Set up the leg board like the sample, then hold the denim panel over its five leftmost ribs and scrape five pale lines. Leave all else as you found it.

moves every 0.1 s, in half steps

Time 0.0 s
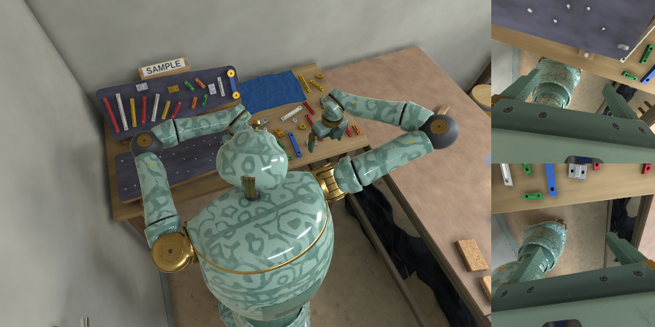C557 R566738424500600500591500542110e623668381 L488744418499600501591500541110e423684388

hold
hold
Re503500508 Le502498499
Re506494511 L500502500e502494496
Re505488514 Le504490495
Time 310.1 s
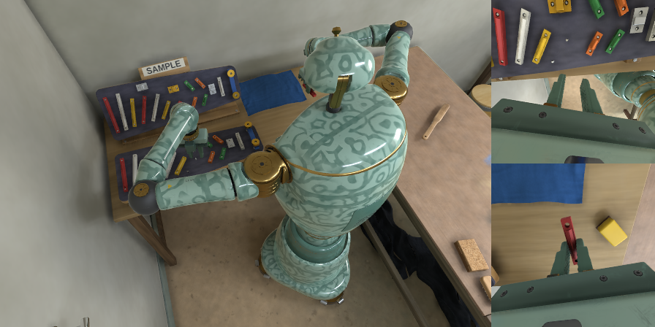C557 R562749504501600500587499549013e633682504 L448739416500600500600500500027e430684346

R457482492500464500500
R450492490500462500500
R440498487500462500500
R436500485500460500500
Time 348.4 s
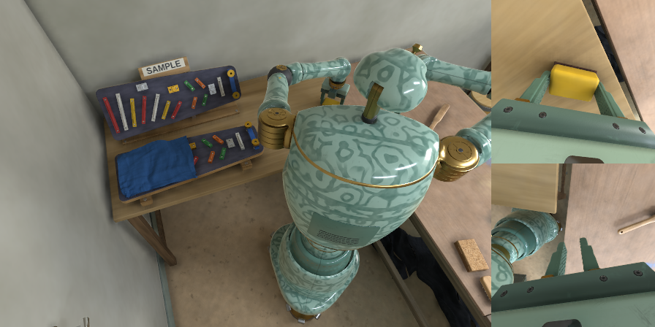C557 R641737457500600500577500564025e699676413 L590775507499600501588501452072e526704477

L500498500500500500490
L499494498500500500490
L499472498500500500490
L500446500
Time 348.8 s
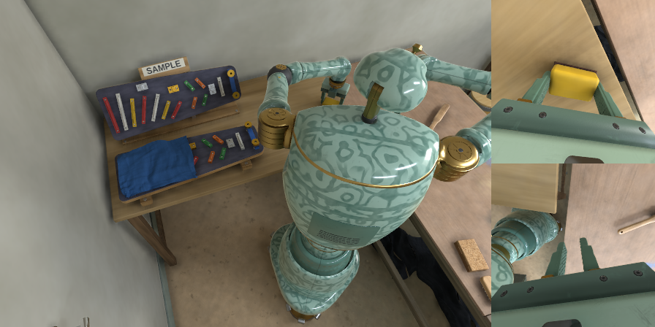C557 R641737457500600500577500564025e699676413 L590773508500600501588501452072e526703477

L502424499
L502414499
L499410498
L497410500
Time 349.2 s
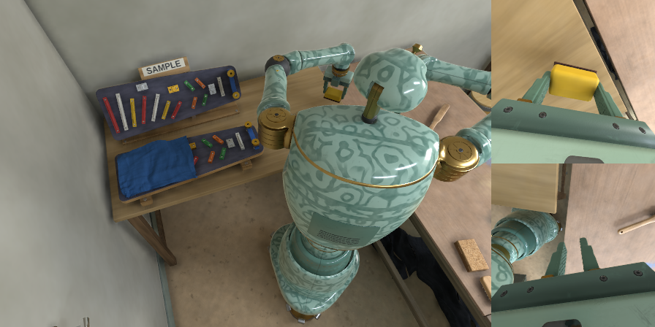C557 R641737457500600500577500564025e699676413 L590756507500600501588501452072e524693479

L489412498
R496498501501500502540 L476418495500502500500
R472498506508498507540 L460440493500514500500
R445498514512496513540 L448464491500528500500
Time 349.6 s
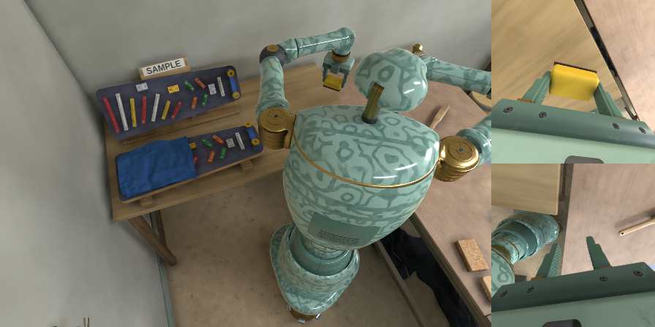C557 R639736458497600502577501564061e699677414 L585739507500600501586501449072e518684480

R421498521518494521518 L434482489498536501500
R403498527524492525500 L423492490498538501500
R396496528526490528500 L418498487497538500500
R394494529527490530500 L415500486499538498500
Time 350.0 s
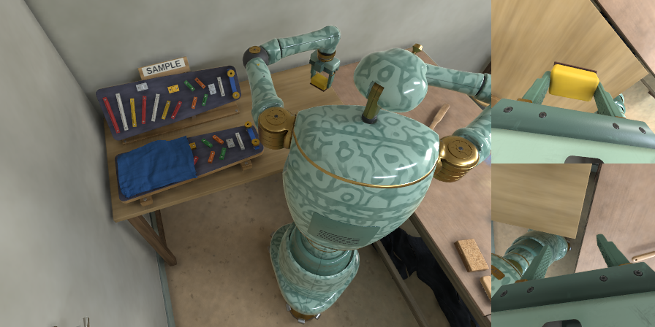C557 R623736462483597515574502568079e695682420 L572737505500600501571500430072e502684478

R394494529527492530500 L415500486500538500500
R394494529527492530500 L418500487498538501500
R396494528526492531500 L423502487498538501500
R401492524524492529500 L434506489498534501500
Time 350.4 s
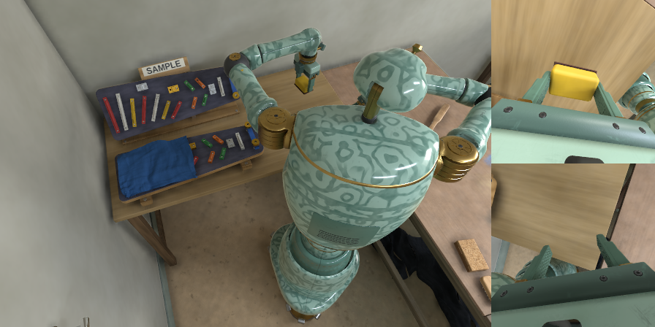C557 R597735470460586532568505573079e688691427 L553737502501600500546500411072e486686473

R418492521522492523500 L454518492500520500500
R442494516516494518500 L474532495
R470496507 L488524497
R491498502
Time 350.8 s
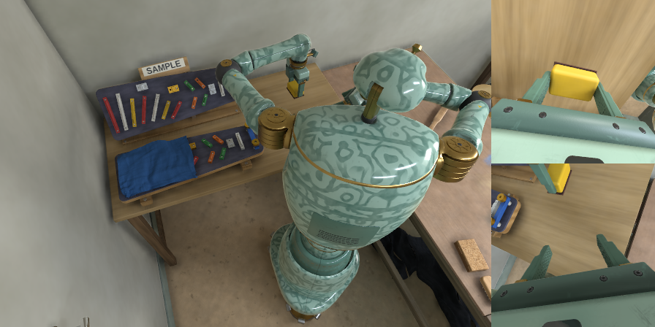C557 R584734473448576539564505576079e682699430 L546742501501600500538499407072e480690470

R499498498503500500500 L500498500501500502500
hold
hold
hold
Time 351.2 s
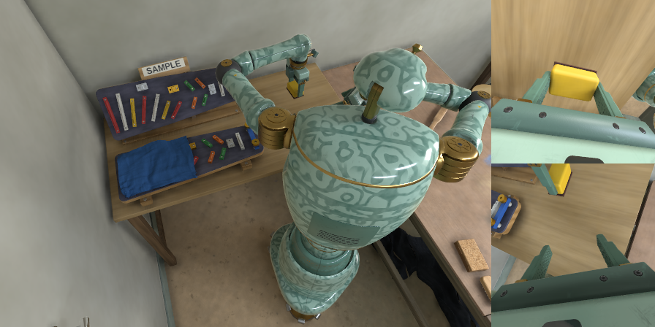C557 R584734473448575540564504577079e682699430 L546742501500600500538500407072e480690470

R500500500
B500501502
B501502509
B501505518
B502508528
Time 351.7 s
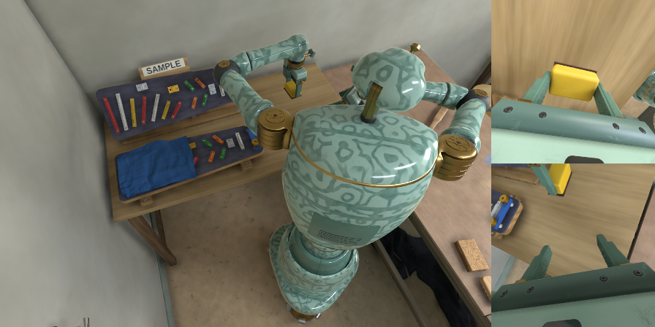C557 R581734474447575539562504578079e680699434 L542742501500600500540500408072e477690468

B503511537
B503513546
L499500498 B503515554
B504517562
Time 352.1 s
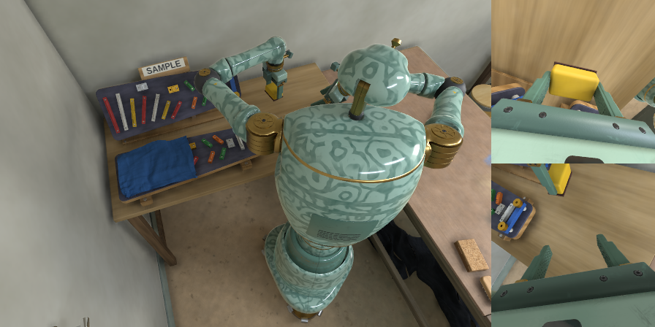C557 R562734477442575531551504586079e665699450 L519742498500600500552500414072e459690457

B504519568
B504520573
B504521576
B504522579
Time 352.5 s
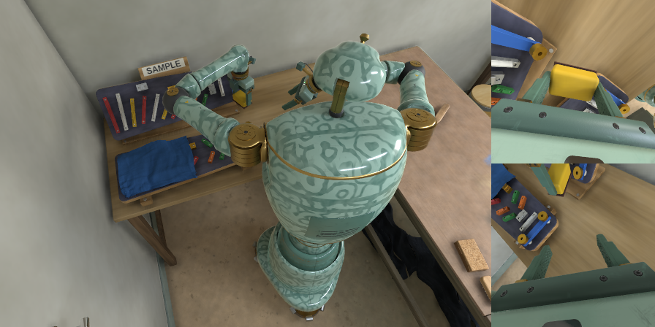C557 R530734476437575518532504595079e637699472 L485742488500600500569500427072e435690435

B505523581
B505523582
B505523582
B504522580
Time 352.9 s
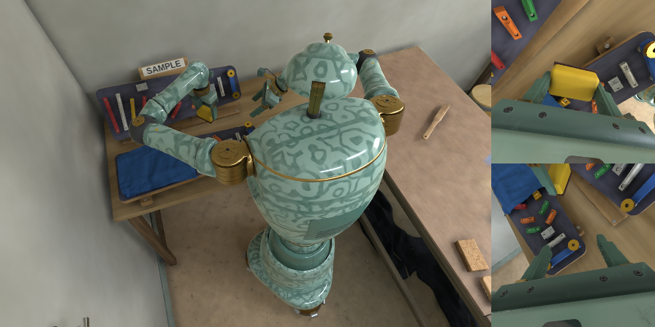C557 R500735469434575504511504599079e601699489 L453742470500600500583500444072e413690404

B504522576
B504520572
B504519567
B504517560
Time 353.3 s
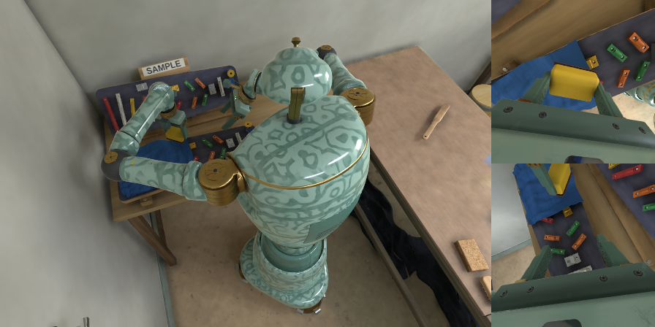C557 R468735452435575488486504599079e566699496 L422742442500600500594500466072e401690372

B503515552
B503512545
B502510536
B502507527
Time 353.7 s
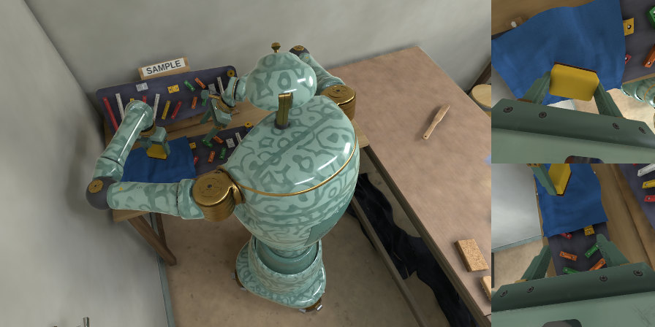C557 R453734439438575479473504596079e543699496 L408742423500600500598500479072e397690351

B501505517
B501502508
hold
hold
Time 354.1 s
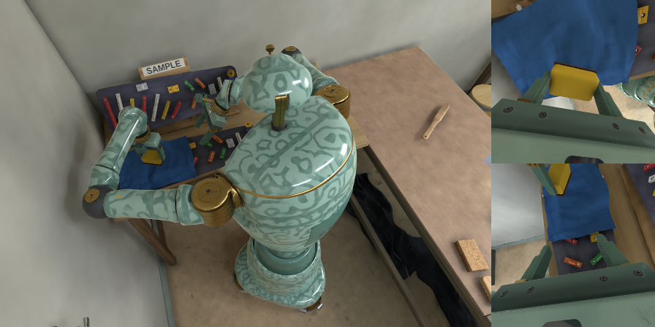C557 R449734436438575477470504595079e538699496 L405742418500600500598500482072e397690347

hold
hold
R484518495 L516510498501500504500
R467538490 L532522496500500510500
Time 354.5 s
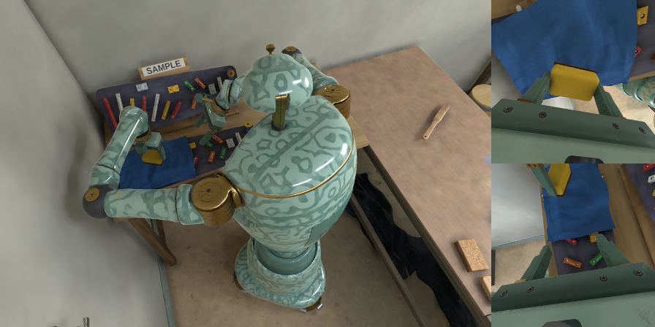C557 R448736436438575477470504595079e537700496 L407743418499600500598501482072e397690347

R451558484 L535530494500500513500
R441568481502500499500 L532530493500500510500
R445564484 L525528496500500507500
R459554488 L513526498
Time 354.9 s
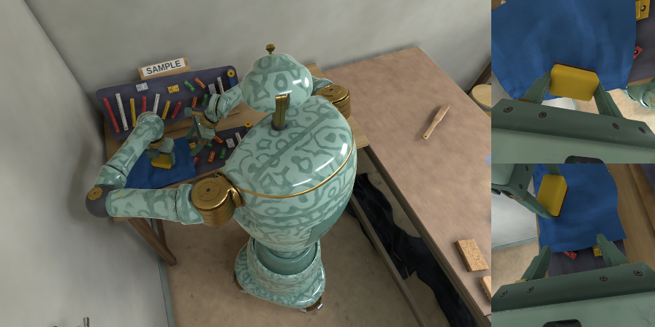C557 R437749432439576477469504595079e528708489 L413750418491600500598509482072e397693348

R475542494 L506524498500500500500
R488532494 L503522500
R495526496 L502514499
R499528498
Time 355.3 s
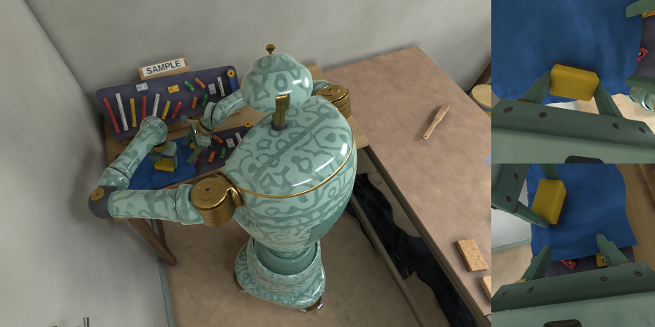C557 R433757431439576478469504595079e526714486 L414754417491600500598509482072e397696348

R500528500 L500498500
R500528500
R501528502
R504536502
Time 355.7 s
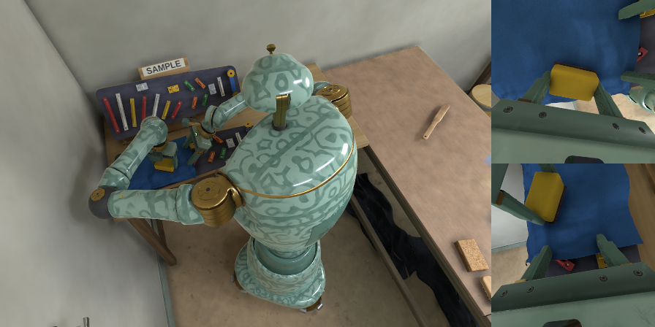C557 R433761431438575476469505595079e527716485 L414754417491600500598509482072e397695348

R503538500
hold
hold
hold
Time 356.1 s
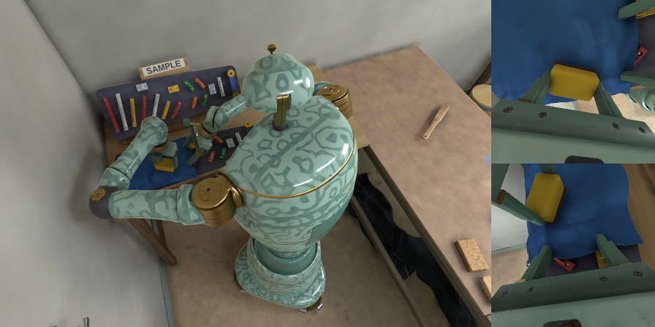C557 R433761431437573476469505595079e528717485 L414754417491600500598509482072e397696348

hold
hold
L496500501
L494500502
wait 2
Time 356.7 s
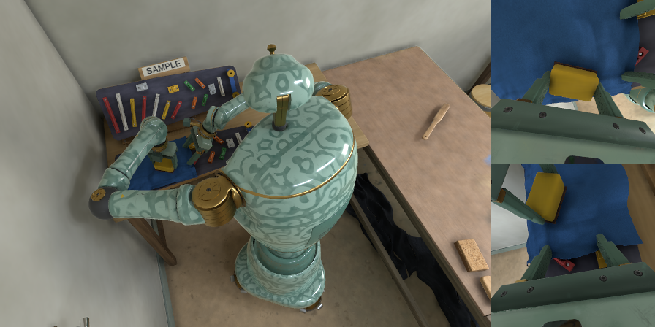C557 R433761431437573476469505595079e528717485 L414754417491600500598509482072e397696348

hold
L498522501
L496540501
L488532497500498500500
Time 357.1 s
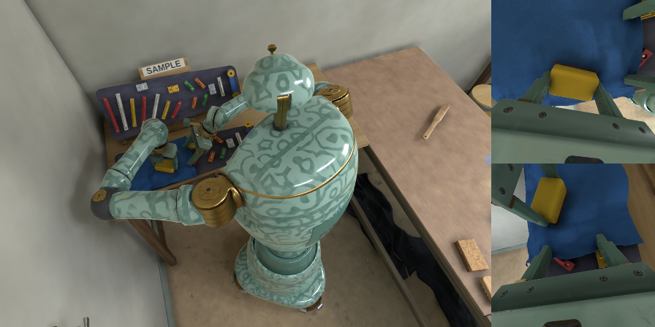C557 R433761431436573476469504595079e528717485 L413757418490600501598510483072e398697348

L474526489499494498500
R501538502 L452526479497488500500
L428524471497482502500
L405526463495478506500
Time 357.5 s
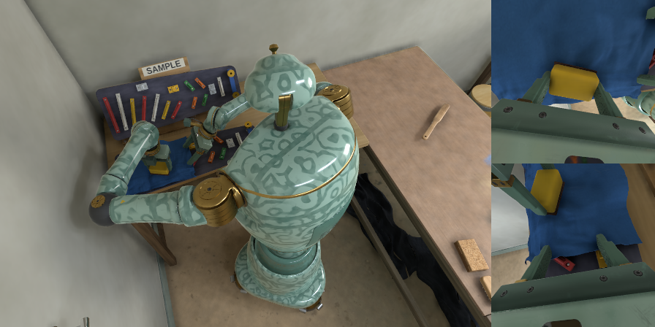C557 R433761431436573476470505595079e528718484 L406757415495600501600505492072e397697344

L396528461494474509500
L390528457494472512500
L395528456494470509500
L392530456494470509500
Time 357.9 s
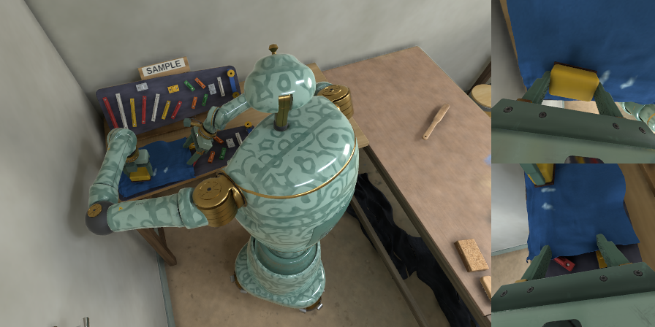C557 R433761431436573476470505595079e528718485 L388757408495600500599505512072e397696337

L396528458494470509500
L395530456493472510500
L402528459493478510500
L411530461493486510500
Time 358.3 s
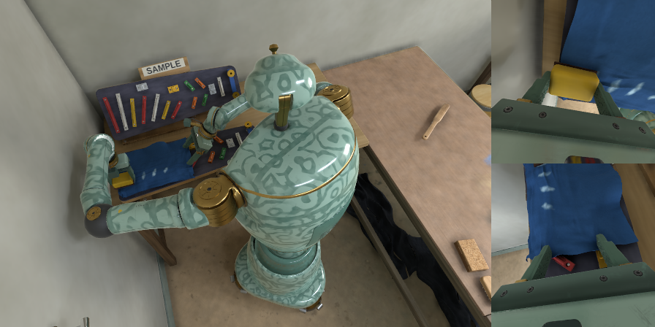C557 R433761431436573476470505595079e528718484 L372757402497600498596504529072e397696335

L425526466
L452506476
L472484486
L514472509
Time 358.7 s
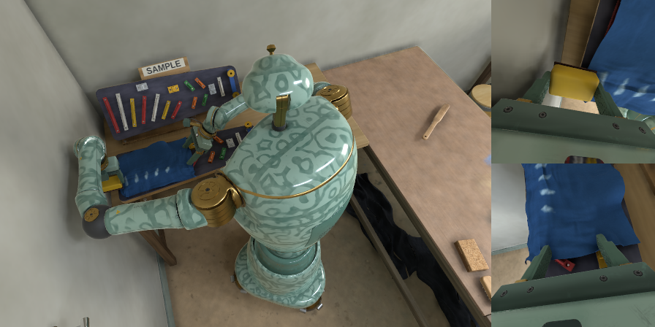C557 R433761431436573476470505595079e528718485 L365754398492600496595509531072e397695334

L555468534500504503500
L574478542500516500500
L580492543499526498500
L584500545499530498500
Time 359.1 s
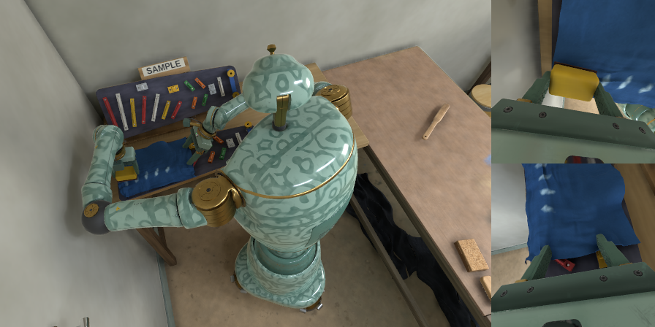C557 R433761431436573476470505595079e528717485 L379750406491599496597510520072e397693337

L585502547500530497500
L585500544500530497500
L585502544502530499500
L584506542500528500500
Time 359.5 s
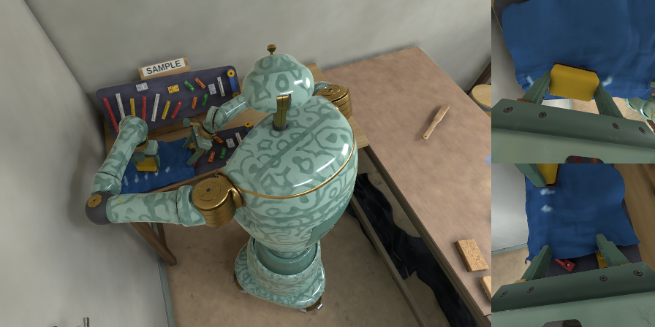C557 R433761431436573476470505595079e528717485 L400751416490599499599510495072e397694344

L583512541499524498500
L570520533499518498500
L554530525502514499500
L528540514502508499500
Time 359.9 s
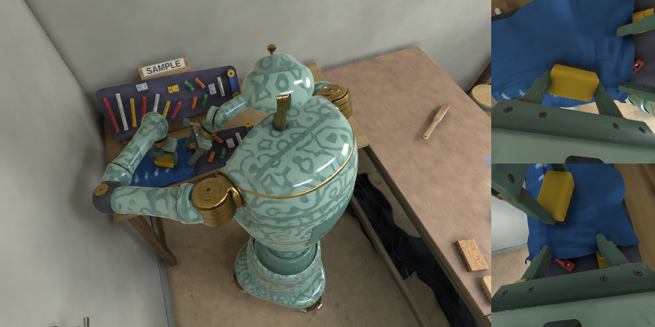C557 R433761431436573476469505595079e528717485 L413754422490600500598510483072e398697353

L506542505
L486526498500498500500
L472526489499494498500
L448524481497488500500
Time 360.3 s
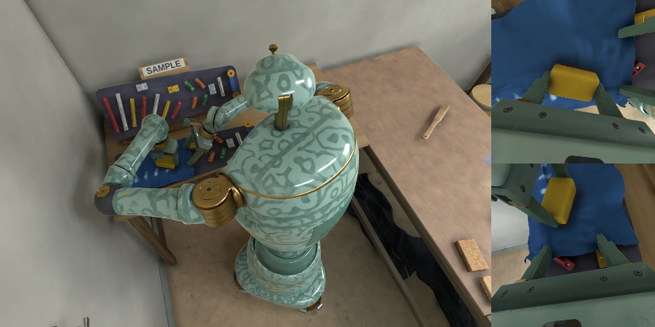C557 R433761431436573476470505595079e528718485 L413757422492600501599508485072e398699352

L424524475497482502500
L400526470496478505500
L388526464496474508500
L383528460497472512500
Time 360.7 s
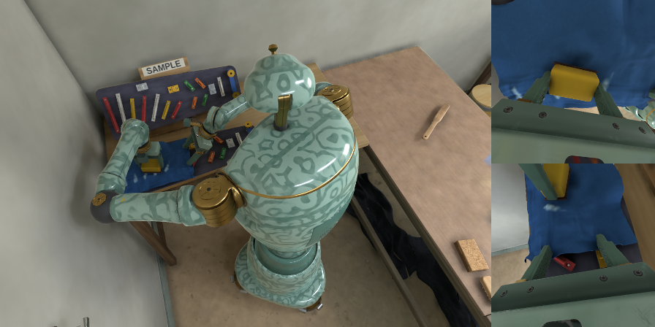C557 R433761431436573476470505595079e528718484 L397757417496600500600504502072e398698346

L387528459496472511500
L382530459494470512500
L388530461496472511500
L390530460493472510500
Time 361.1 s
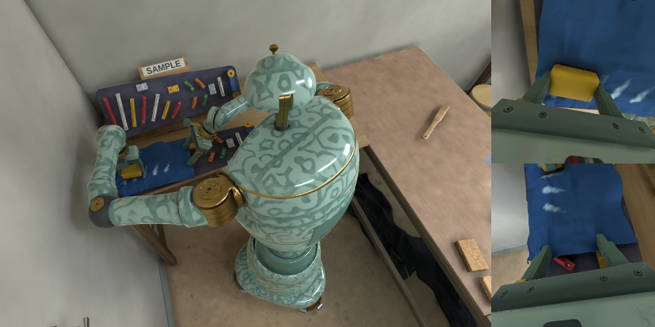C557 R433761431436573476470505595079e528718484 L379757411496600499597504522072e397697343

L392528463494476512500
L404530465494484512500
L420526467
L446504475
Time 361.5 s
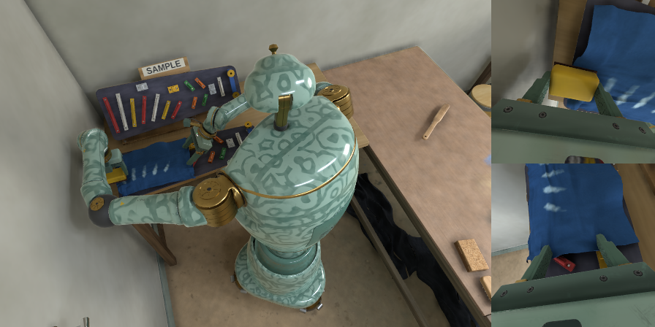C557 R433761431436573476470505595079e528718484 L365757407495600498595505530072e397697343

L471484484
L514472509496502505500
L557468530500506500500
L579480539500516500500
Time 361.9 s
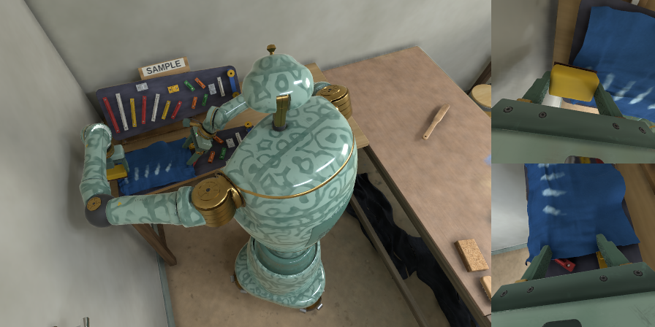C557 R433761431436573476469505595079e528718485 L371751409491600496596510527072e397695342

L586492541499526498500
L588498541499530498500
L591500542500530497500
L591500542500528497500
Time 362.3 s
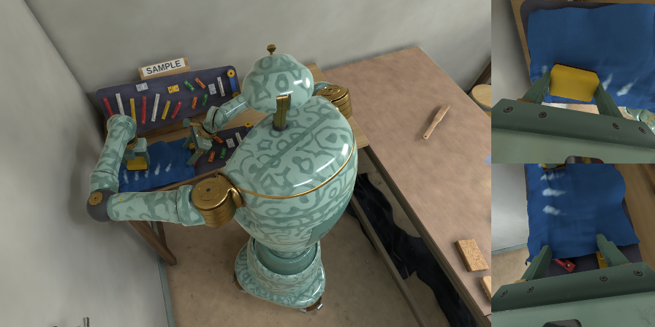C557 R433761431436573476469505595079e528718485 L388750417490600498599510508072e397695346

L592502539499528498500
L592506539500528500500
L588512537502526499500
L576522531500520497500
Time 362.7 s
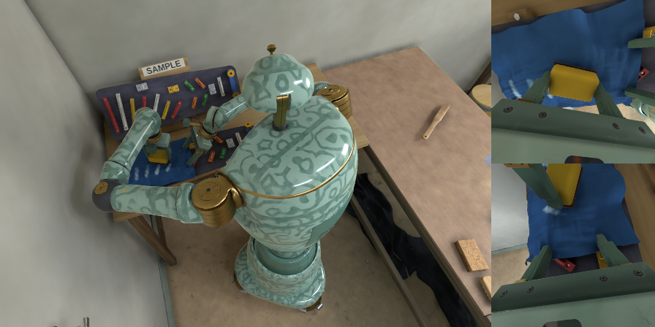C557 R433761431436573476469505595079e528718485 L410752426490600500599510486072e398696354

L558528524499512498500
L532520513500506500500
hold
hold
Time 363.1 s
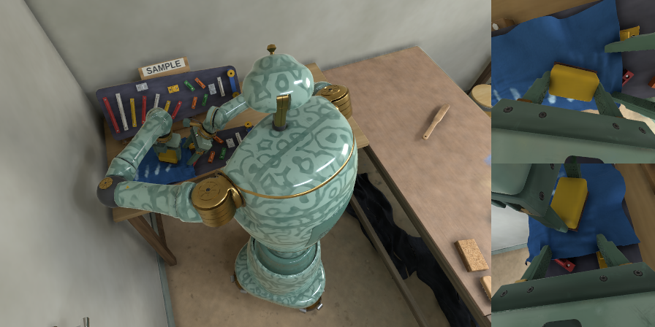C557 R433761431436573476469505595079e528718485 L416755428490600500598510482072e399698359

hold
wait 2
L497502502
L497504502
hold
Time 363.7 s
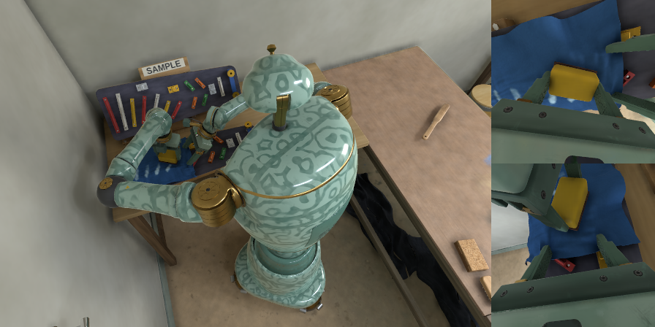C557 R433761431436573476469505595079e528718485 L416755428490600500598510482072e399698359

hold
hold
L498520501
L496534501
L486528498500498500500
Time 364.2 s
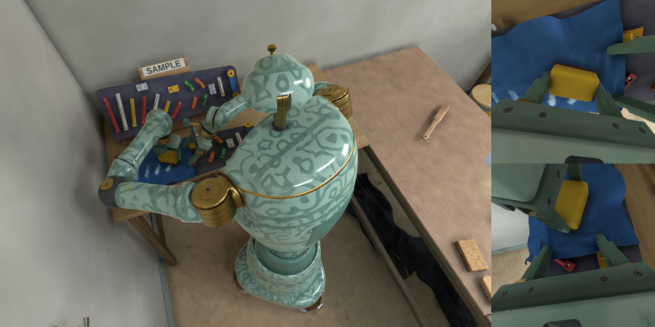C557 R433761431436573476469505595079e528717485 L416757428490599501598510482072e400699359

L470526493499496498500
L446526485497488500500
L419526478497482502500
R504538505 L397526472498478507500
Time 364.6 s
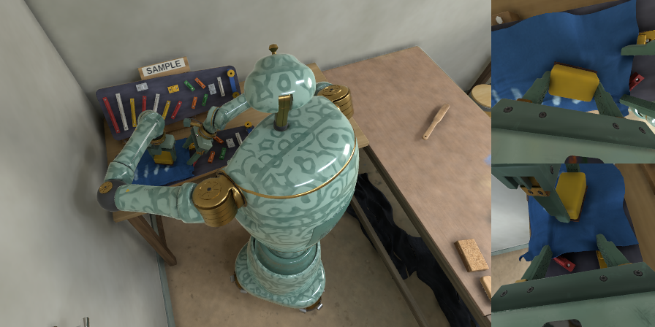C557 R433761431436573476470505595079e528718484 L409757427495600500599505490072e399699355

L384528469497474510500
L380528467497472512500
L379530465496472511500
L377532462494472512500
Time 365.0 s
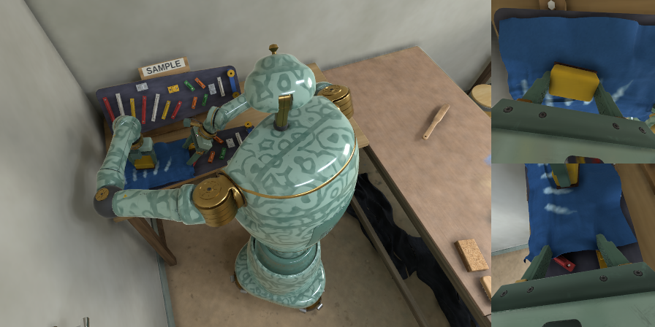C557 R433761431436573476470505595079e528718484 L389757422495600499599505510072e398698350

L382532463494472509500
L381532461494472509500
L394532465496476511500
L402532466494484512500
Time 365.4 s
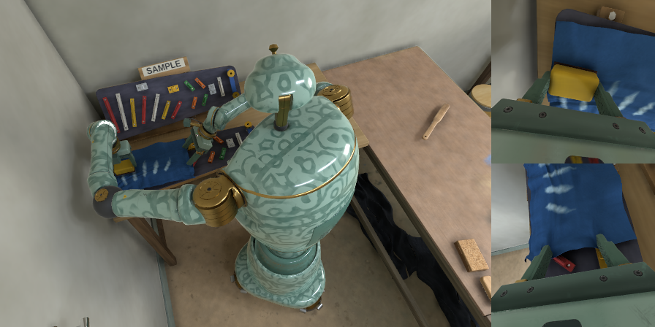C557 R433761431436573476469505595079e528718484 L370757417498600499596503528072e398698351

L418528471
L446508481
L469486486
L518474507496502508500
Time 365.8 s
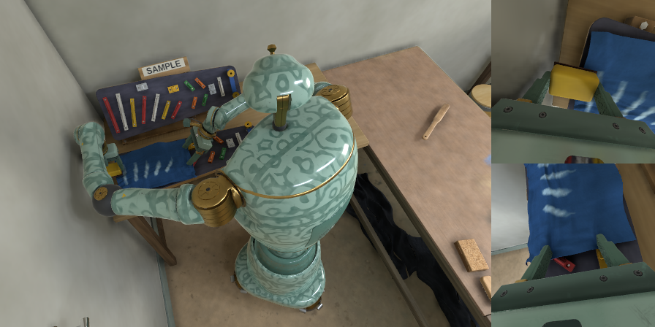C557 R433761431436573475469505595079e528718485 L361756413494600497595507530072e398697351

L563470528498508501500
L585480537499516498500
L590490537499524498500
L595498537500528497500
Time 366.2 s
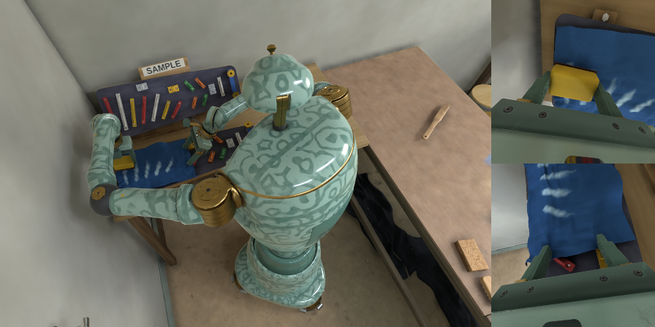C557 R433761431436573476469505595079e528718485 L374751418491599496597510522072e398695351

L598500537500530497500
L600502537499530498500
L599502536499528498500
L596506535500528497500
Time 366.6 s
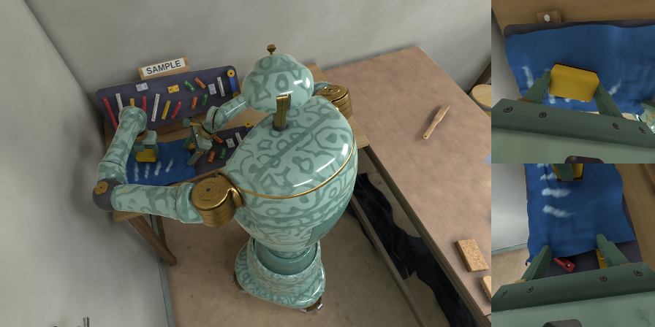C557 R433761431436573476469505595079e528717485 L398751427490599498599510498072e398696356

L594512532502526499500
L580522527500520500500
L560530520499512498500
L533538510499506498500
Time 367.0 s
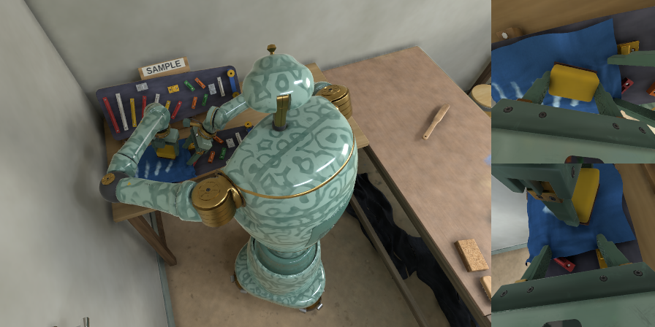C557 R433761431436573476469505595079e528718485 L415755432490600500598510483072e400699363

L508540504
L486526498502498499500
L468526494499496498500
L440526487499490498500
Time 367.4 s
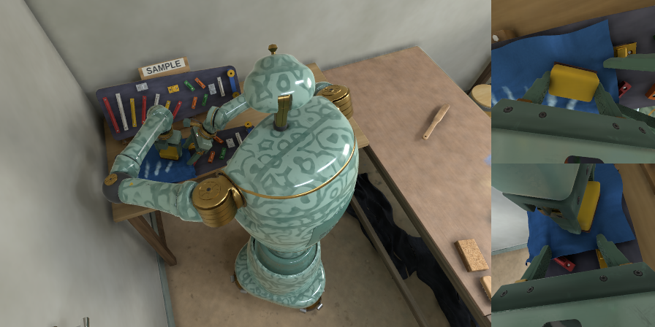C557 R433761431436573476470505595079e528718485 L415757433491600500598508483072e401700363

L416524481498482501500
L392526476498476507500
L378528474498474511500
L378526474498472511500
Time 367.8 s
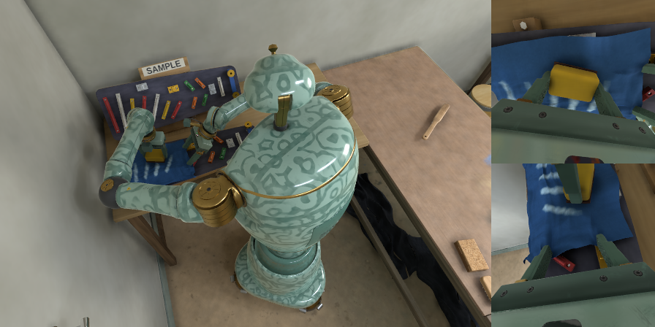C557 R433761431436573476469505595079e528718485 L399757430495600500600505499072e399700358

L376530471496472508500
L374532469494472509500
L379532468498472507500
L379534468497472510500
